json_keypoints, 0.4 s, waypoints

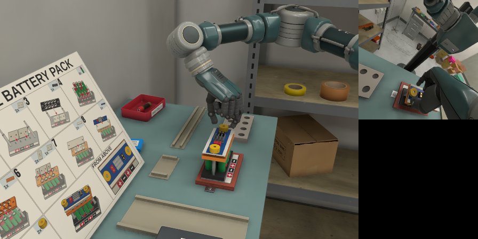R 455 -147 112, -1 1 -100, -99 16 1, 20, tips 15 23 124, 16 72 125, 6 43 74, -10 41 66, -22 39 60. Base. Camera 289 666 517, 30 -85 -44, -94 -33 0
{"arm": {"points": [455.8, -147.6, 231.8, 474.8, -149.8, 111.7, 435.5, -143.3, 111.9], "thumb": [15.3, 22.6, 123.9], "index": [15.5, 71.7, 125.4], "middle": [6.3, 43.1, 73.9], "ring": [-9.6, 40.6, 65.5], "little": [-21.5, 39.3, 59.7]}, "base": [0.0, 0.0, 0.000]}

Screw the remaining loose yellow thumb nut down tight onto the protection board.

{"arm": {"points": [455.2, -146.8, 233.1, 469.8, -134.0, 113.0, 440.1, -160.9, 113.2], "thumb": [15.4, 22.4, 124.0], "index": [15.5, 71.5, 125.4], "middle": [6.2, 43.2, 74.1], "little": [-21.0, 39.3, 59.6]}, "base": [0.0, -0.1, 0.000]}
